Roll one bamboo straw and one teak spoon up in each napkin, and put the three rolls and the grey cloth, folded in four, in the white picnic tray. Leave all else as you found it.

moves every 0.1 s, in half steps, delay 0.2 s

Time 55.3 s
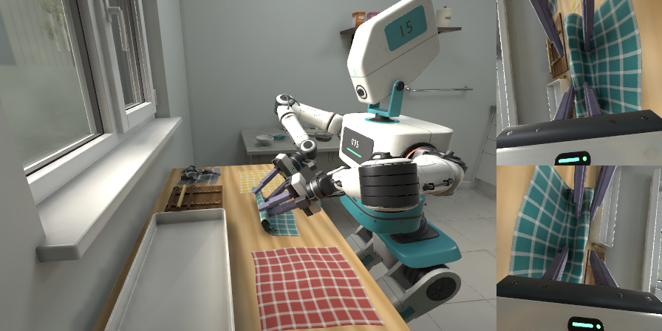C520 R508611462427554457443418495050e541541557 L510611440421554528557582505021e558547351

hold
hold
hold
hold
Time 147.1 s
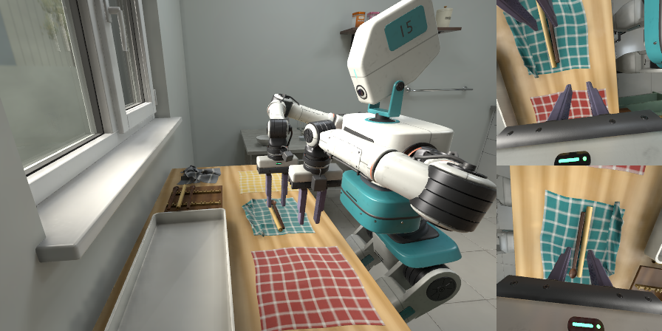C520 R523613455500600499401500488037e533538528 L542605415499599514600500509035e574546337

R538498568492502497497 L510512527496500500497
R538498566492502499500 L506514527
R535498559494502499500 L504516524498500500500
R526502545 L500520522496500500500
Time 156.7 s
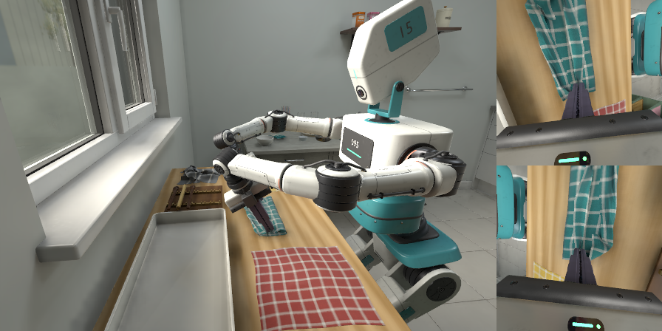C520 R510619476547588496412547492002e530555533 L516619428546588513588453508002e544558372

hold
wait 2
R500500500500500500510 L500500500500500500510
R500500500500500500508 L500500500500500500508
hold
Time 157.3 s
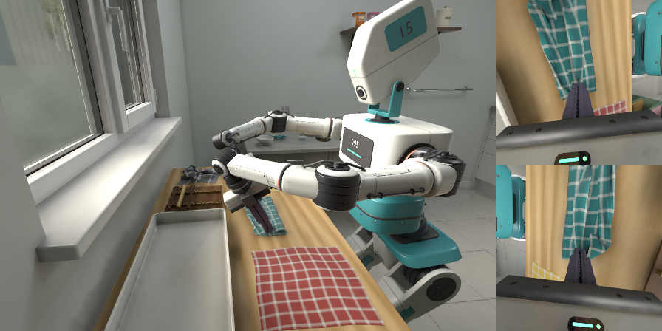C520 R509619476547588496412547491002e530555532 L515619428546588513588453508002e544558372

hold
hold
hold
R500498500500500500510 L498500500500500500510
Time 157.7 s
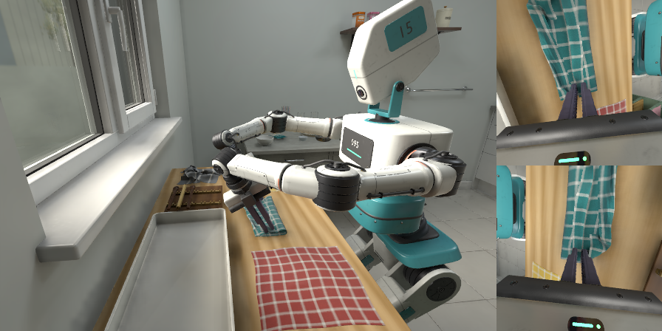C520 R509619476547588496412547491010e530555532 L515619428546588513588453508010e544558372

R498496500 L496498500
R496496500500500500518 L496496500500500500518
R494496499 L496496500
L496500500
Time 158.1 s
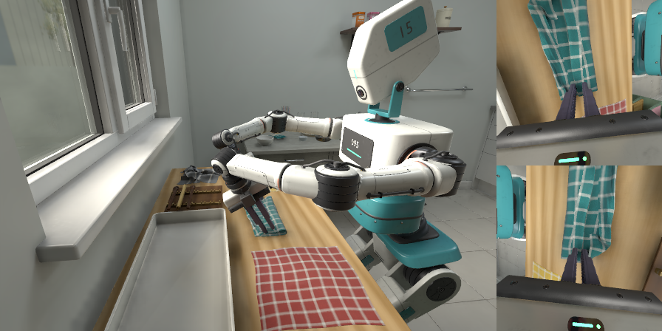C520 R509619476547588496412547491010e530555532 L515619428546588513588453508025e543558373

R498498498
hold
R500500500
hold
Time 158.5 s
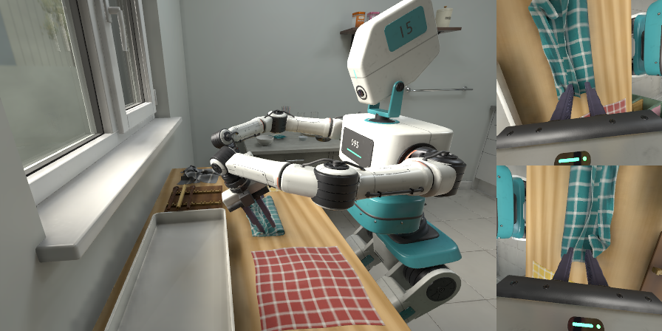C520 R508618476547588496412547491028e530555531 L514618428546588513588453508028e543558373

hold
hold
R496490500496502502500 L496488500504498502500
R492478499492504503500e505484516 L492478499508496505500
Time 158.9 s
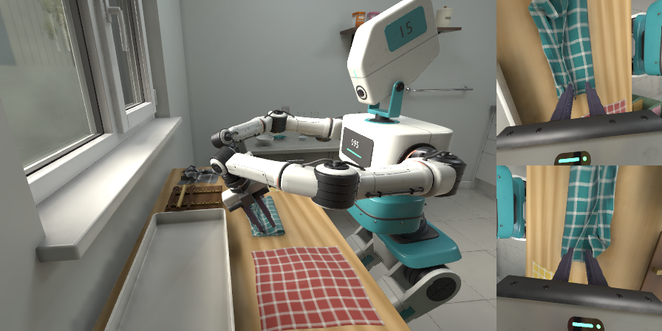C520 R508618476547588496412547491028e530555531 L514618428546588513588453508028e543558373

R490470499489506505500 L490472499509494507500
R490472499487506507500 L490472499511494509500
R492480499485506507500 L492480499513494511500
R498490500483506506503 L498490502515494511503
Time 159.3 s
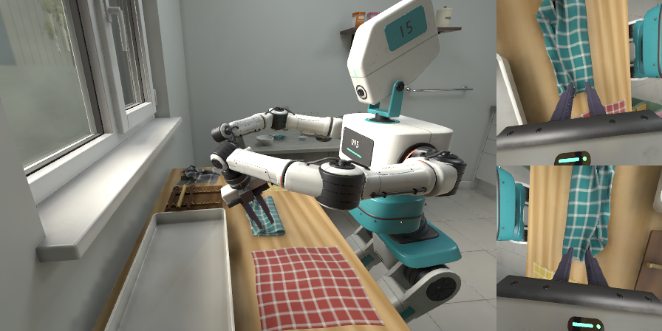C520 R507613476544589489410543492028e531552534 L512614427541589520590457509028e545556370

R502496496481508508500 L502496502517492512500e524498454
R506498497479508510505 L506498505519492512505
R511500495475508512500 L507498507523492514500
R513500493473510512504 L509500509525492516504
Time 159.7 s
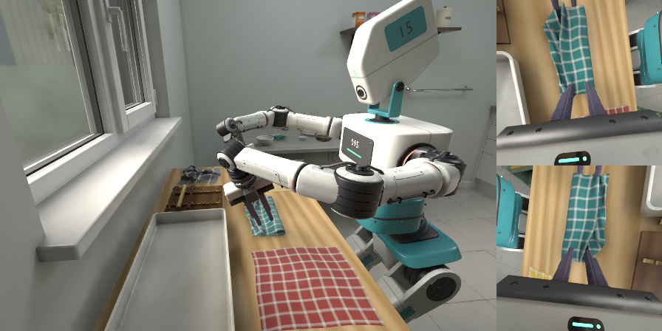C520 R506611475537589475407536491032e533552544 L512611428532589532593464509032e549556361

R515500491471510511500 L511500509527492517500
R515498489469508511505 L513498509528492519505
R515498491469506511500 L513500511528492519500
R517498490469506513505 L515498513529494517505
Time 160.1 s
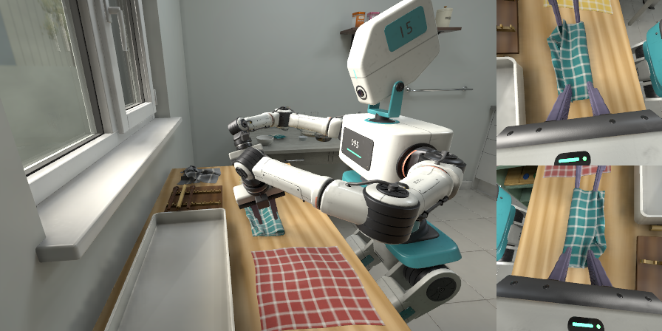C520 R509611473527585454404525491042e540556559 L514611430518584550596475509042e558559349

R519500490469506513500 L515498513529494517500
R517500490469504511504 L515500511529496517504
R517498490471502509500e541524540 L513500511527496517500
R515500491473502510503e537520534 L513500511525498516503
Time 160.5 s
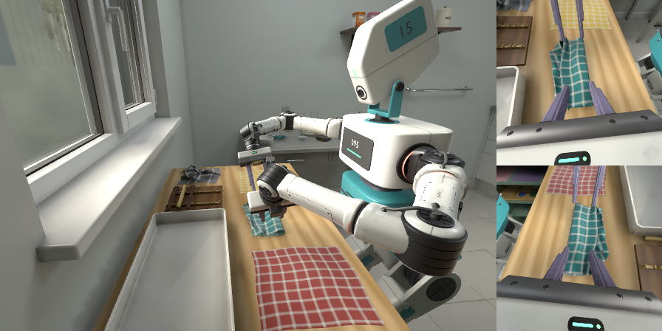C520 R513611471516573434401513491051e549562573 L518611433503573568599486510051e570566338

R515500491475502510500 L513500509523498514500
R513500493479500508500 L509500509519500512500
R509498495481500506500 L507498507515500509500
R506500497486500505500 L506500505511500507500
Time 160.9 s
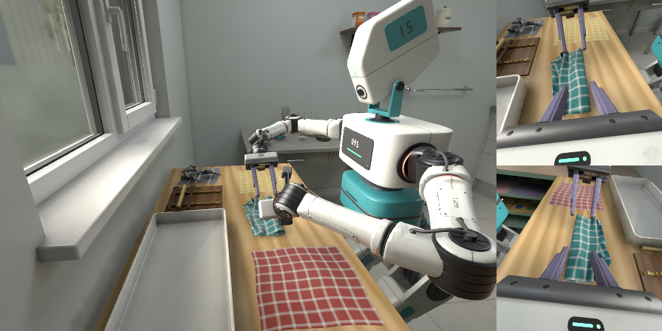C520 R516611469510561422401505491054e557567580 L520611435495561579599496510054e580571331

R504500498 L504500502508500503500
R502500498498500500503 L502500502502500500503
L500500500500500500500
hold
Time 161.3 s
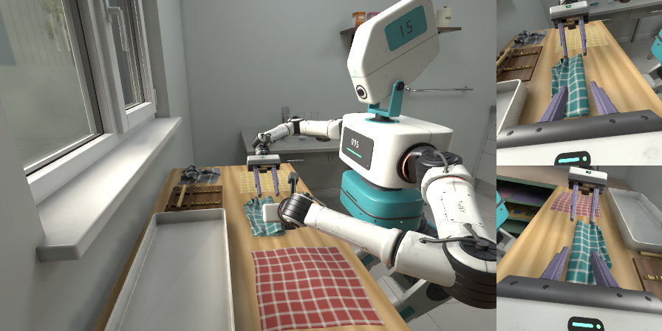C520 R518611469508553416400500490054e561570583 L522611436492553584600500510054e584573330

hold
R500500500500500500503
R500500500500500500503
R500500500500500500503
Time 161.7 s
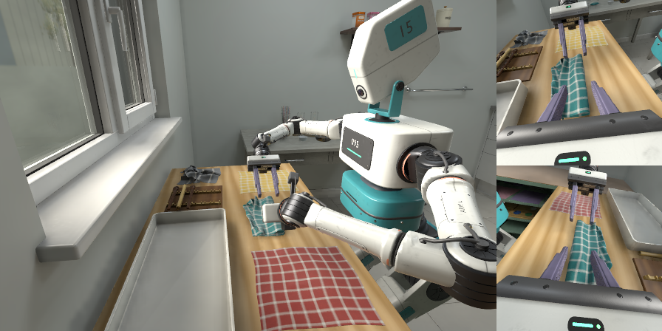C520 R518611468508553415400500491054e561571583 L522611436492553584600500510057e584573330

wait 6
R500502498500500500497 L500502502500500500497
R502506496 L499506506
R503508494 L499508508
R503508492 L499508508
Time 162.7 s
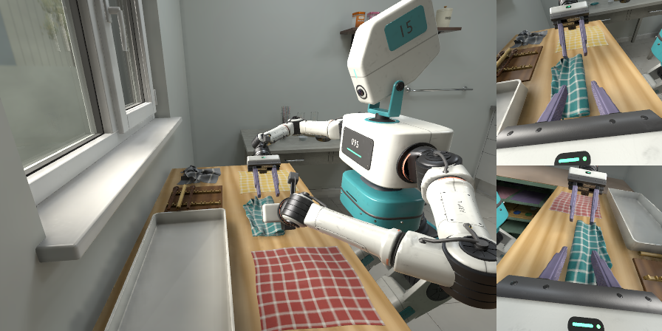C520 R518611468508553415400500491057e561571583 L521611436492553584600500510057e584573330

R501508492 L499508508
R501508492 L499508508
R501508492 L499508508
R503508492 L499508508500500500497
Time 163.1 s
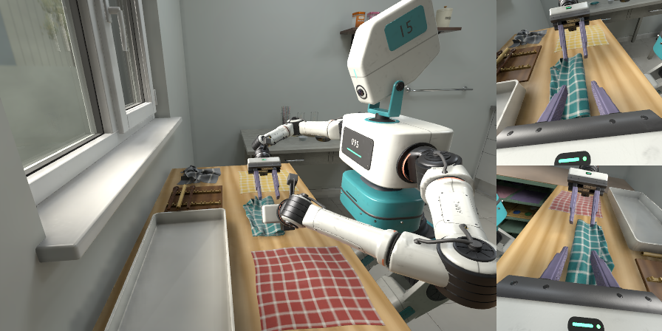C520 R518613467508553415400500490054e560571582 L521613438492553584600500510057e583574331

R501508494 L499508508
R501508494 L499508508
R501508494 L499508506
R501510494 L499510506
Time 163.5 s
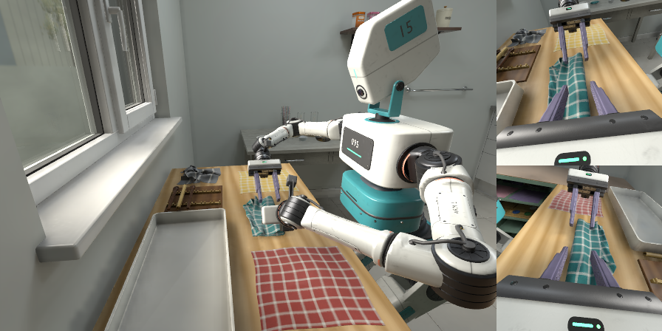C520 R519614465508553415400500491054e559572581 L521614440492553584600500510053e581575331

R501510494 L499510506
R501510494 L499510506
R500510496 L500510504
R500510496 L500510504
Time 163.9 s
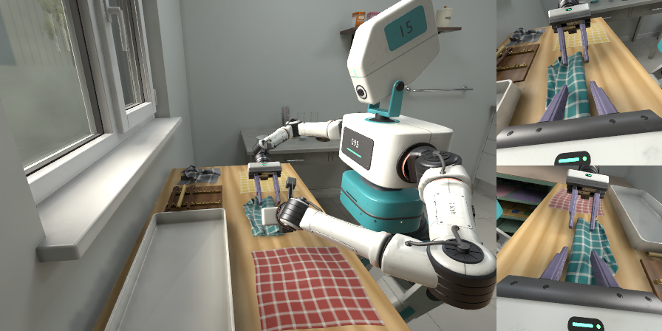C520 R519617464508553415400500491054e558573580 L521617441492553584600500510053e581576332

R500508496 L500508504
R500506498 L500506502
L500504502
hold
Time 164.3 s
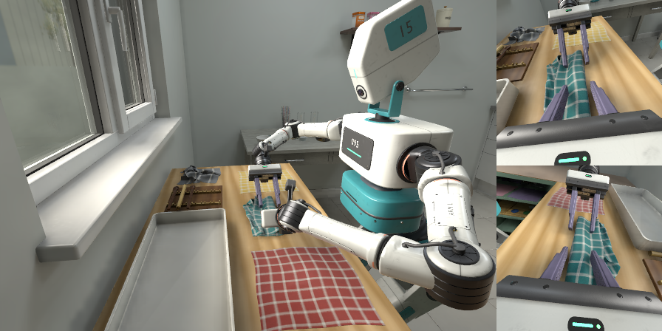C520 R519619463508553415400500491054e558574580 L521619442492553584600500509053e580577333

R500500500 L500500500
hold
R500500500500500500496 L500500500500500500496
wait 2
R500500500500500500496
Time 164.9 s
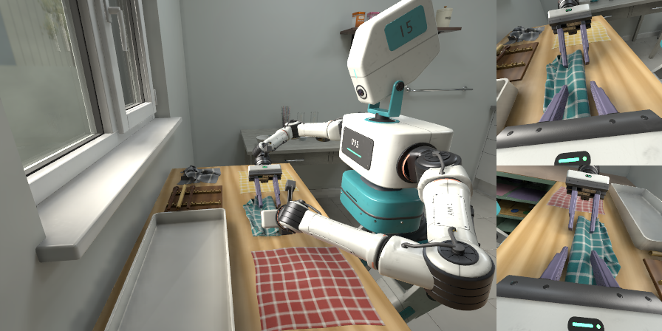C520 R519619463508553415400500491054e558574580 L521619442492553584600500510053e580577333

L500500500500500500496
R500500500500500500496
L500500500500500500496
R500500500500500500496
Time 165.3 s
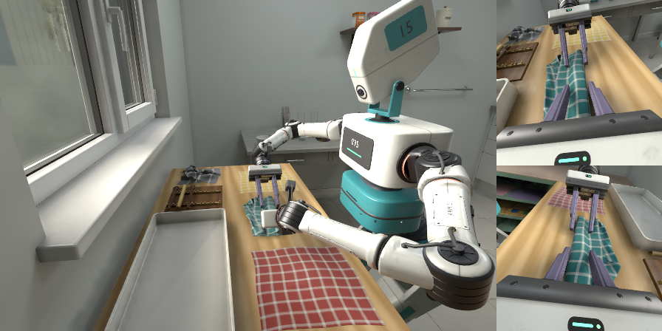C520 R519619463508553415400500491046e558574580 L521619442492553584600500510045e580577333

L500500500500500500496
R500500500500500500496
L500500500500500500496
R500500500500500500497
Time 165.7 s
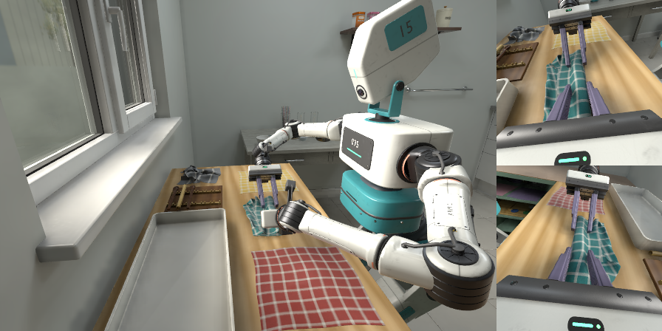C520 R519619463508553415400500491038e558574580 L521619442492553584600500510037e580577333

L500500500500500500497
hold
hold
hold
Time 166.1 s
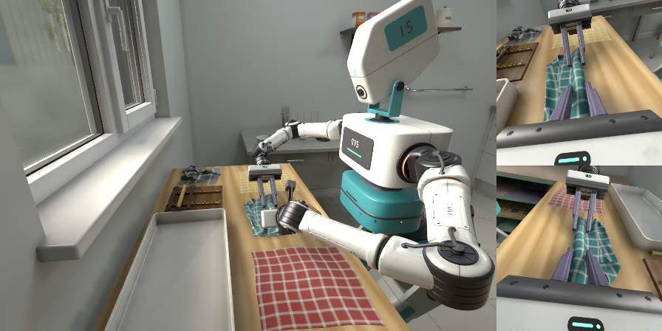C520 R519619463508553415400500491031e558574580 L521619442492553584600500510030e580577333

R500500500500500500496 L500500500500500500496
hold
R500500500500500500496 L500500500500500500496
hold
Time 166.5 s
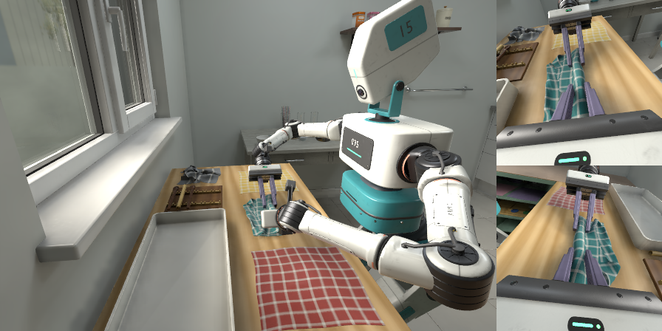C520 R519619463508553415400500491027e558574580 L521619442492553584600500510026e580577333

R500500500500500500496 L500500500500500500496
hold
R500500500500500500496 L500500500500500500496
hold
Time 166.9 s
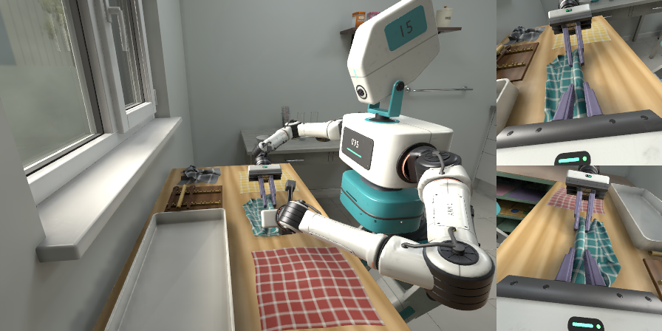C520 R519619463508553415400500491022e558574580 L521619442492553584600500510021e580577333

hold
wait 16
R500500500500500500506
hold
hold
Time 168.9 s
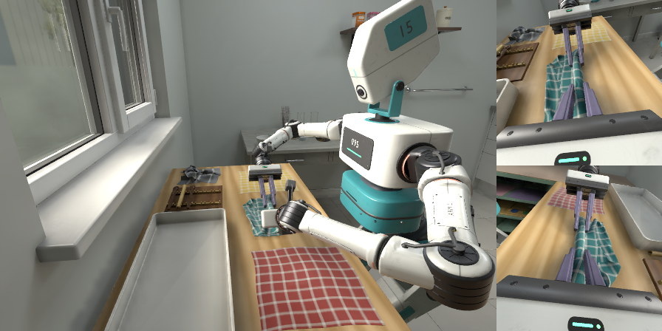C520 R519619463508553415400500491022e558574580 L521619442492553584600500510021e580577333

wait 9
R500498500500498496500 L500498500500500496500
R500494500501498492500 L500496500501500490500
R500492500501500488500 L500492500501500486500
R502488498502500482500 L502488500501502484500
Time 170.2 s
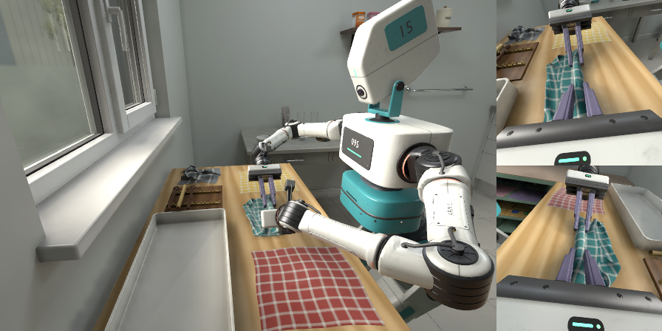C520 R519618463509553416400502491021e558574579 L521618442493553585599498510021e580577333

R502484500502500478500 L500484500502502480500
R500482500502500474500 L500482500502500474500
R500480500503498468500 L500480500503500468500
R502478500503498464500 L500478500503500466500
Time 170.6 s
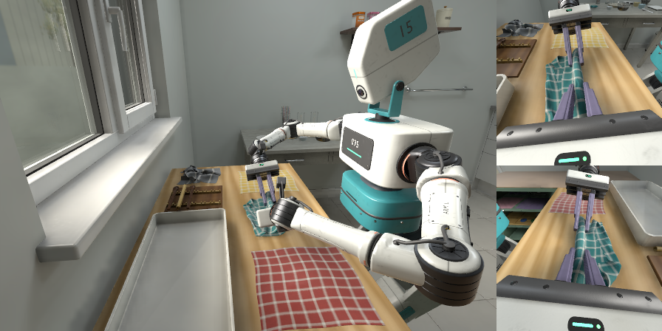C520 R519616463516552416402516491021e555573578 L521616442501552585598483509021e577577334

R502476500503500464500 L500476500503500464500
R502474500503500464500e478490480 L502474500503500464500e476490516
R500472500503500464500e478490478 L500474500503500464500
R500474500503500464500e480496478 L500474500503500464500
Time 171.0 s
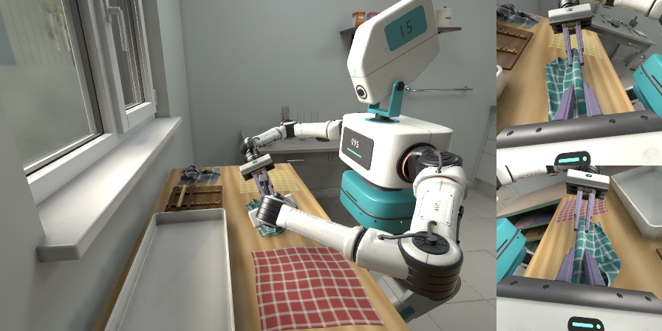C520 R519611463530548418410542492021e551573573 L521610442514548586590458509021e572576338

R502474500501500464500e484500480 L502474500505500464500
R502472498501500464500 L502474500505500466500
R500472500503500464500 L500474500503500466500
R500474500503500464500 L500474500503500464500
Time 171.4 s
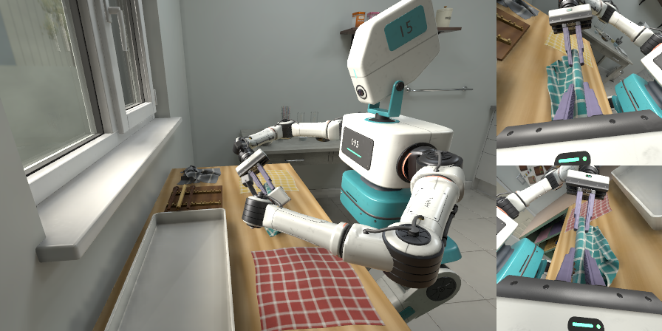C520 R519605463542540419425566493021e546571569 L521605442527540588575434507021e567575341

R502474500501500464500 L502474500503500464500
R502474500501500464500 L502474500503500464500
R502474500501500464500 L502474500503500464500
R502474500502500462500 L500474500503500464500
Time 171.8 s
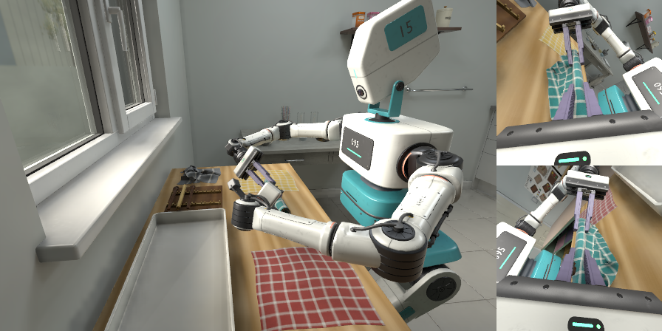C520 R519599463551531420443582495021e543572564 L522599442535530588557418505021e563575345

R502474500503498462500 L500474500503500464500
R502472500503498464500 L502474500503498464500
R502472500501500464500 L502474500503498464500
R502474498501500464500 L502476500503500464500
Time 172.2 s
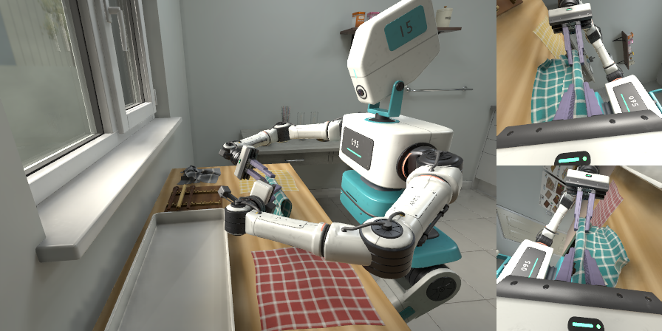C520 R520593463559516421471596497021e541573560 L522593442543516589529404503021e560576348

R500474500503500464500e496500496 L502476500503500464500e495502506
R502474500503500464500 L502476500505500464500e498500502
R502472500501500464500 L502474500503500466500e500502500
R502472500501500464500 L502474500503500464500
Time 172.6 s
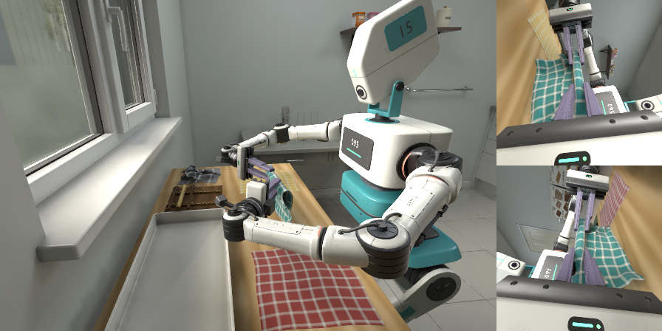C520 R520588463561503421495600500021e540574559 L522588442545503589504400501021e559577349

R502472500502500462500 L502474500503500464500
R502474500502500462500 L502474500503500464500
R502474500503500464500 L502474500503500464500
R502474500503500464500 L502476500503500464500
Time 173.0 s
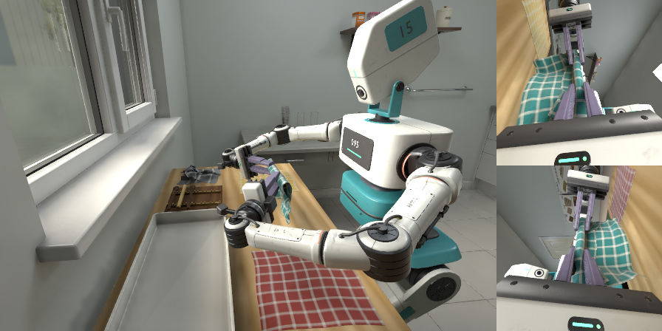C520 R520581463559486421527596502021e540576559 L523581442543486589473404498021e560579349

R502474500501500464500 L502476500503500466500
R502476500501500464500 L504478500503500466500
R502478500503500464500 L504480500503500464500
R502480500503500464500e514498519 L502482500503500464500
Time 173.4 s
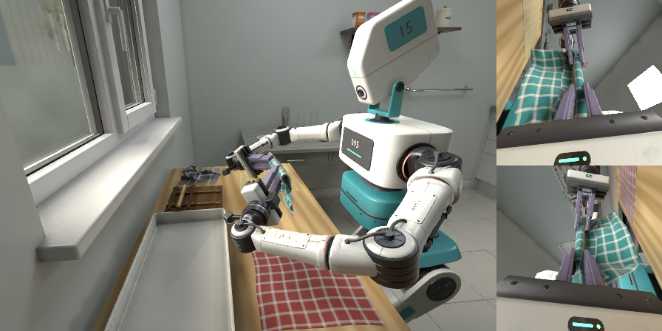C520 R521576463554474420549587505021e542577562 L523576442538474589451413495021e562580346

R502482500501502464500e514500519 L502484500503500464500
R502482500501502464500 L504484500503500464500
R502482500503500462500 L504484500503500464500
R502482500503500462500 L504482500505502464500
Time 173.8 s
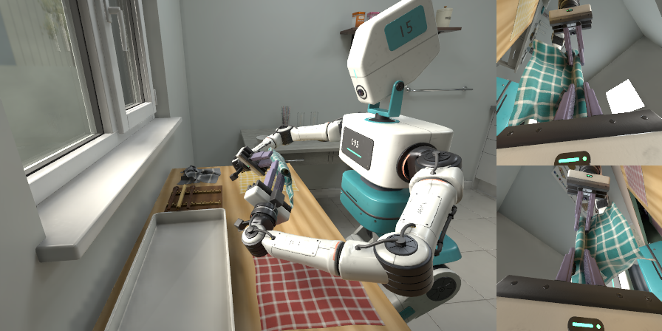C520 R522571463544461419573568507021e545577566 L524571442527461588426433493021e566581343

R502482500501500464500 L504482500503502466500
R502484500501500464500 L504484500503500466500e520490482
R502486500503500464500 L504486500503500464500e522492482
R502488500503502464500 L502490500503500464500
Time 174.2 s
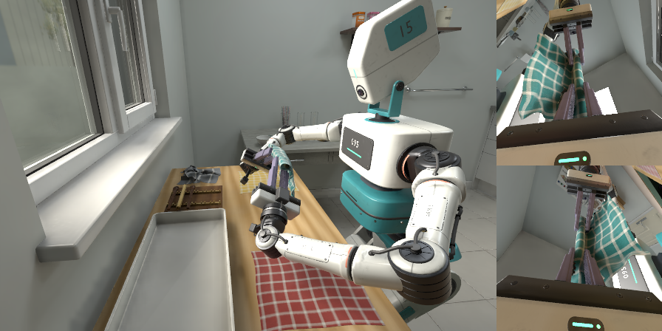C520 R522568463533453418588547508021e549578570 L524568442517453587412453492021e571582340

R502492500503502464500 L504492500503500466500
R502496500503500464500 L504494500503500466500
R502496500503500468500e516490518 L504496500503502468500
R502496500503500472500 L502496500505502472500
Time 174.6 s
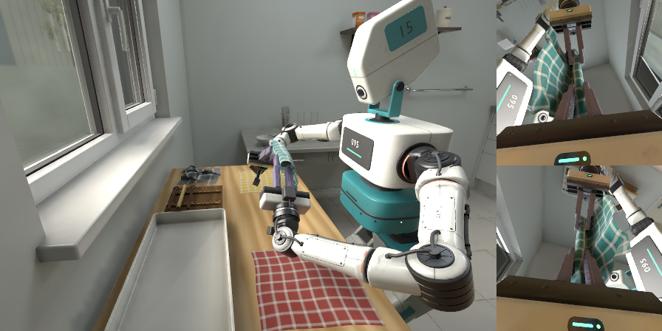C520 R523565463518448417598518509021e554578576 L525565442501448586402482490021e576581335

R500496500502500476500 L502498500504500478500
R500498500502502480500 L502498500502500482500
R500498500501502486500 L502498500499500486500
R500498500501500490500 L502498502501500492500
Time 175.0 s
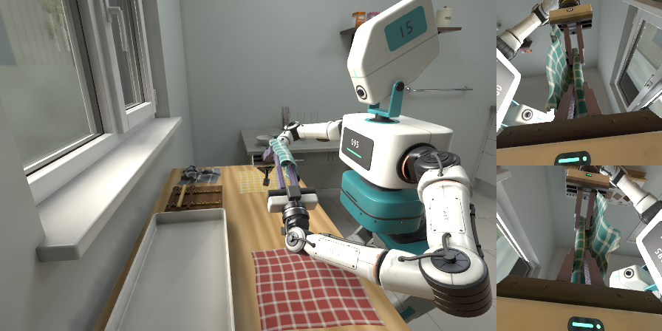C520 R523564463507447416599497510021e558576579 L525565442490447584401503490021e581581333

hold
hold
L502500500500502500506
hold
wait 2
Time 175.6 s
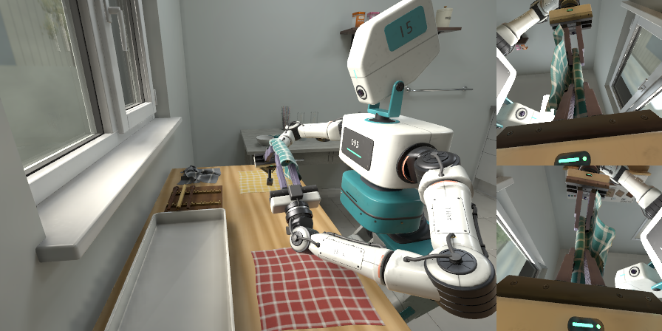C520 R523564463504447415599491510021e559576580 L525564443487447584401509491021e582581332

hold
hold
R498500500500502500540
R498500500500502500540
R500502500500502498540
hold
R500500500
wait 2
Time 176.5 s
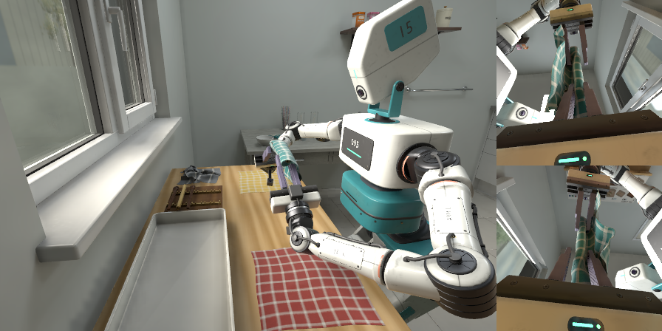C520 R523564463503447415599491509049e559576580 L526564443488447584401509491021e582580332

hold
hold
hold
R500500500499500506500
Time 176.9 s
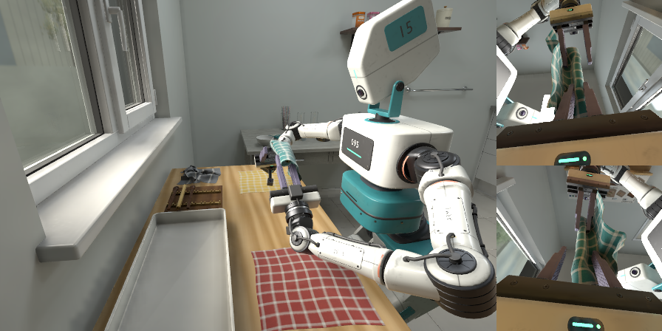C520 R523564463503447415599491509061e560576581 L526564443488447584401509491021e582580332

R500500500499500512500
R498498498498500518500
R500498498498500524500
R500498500497500530500
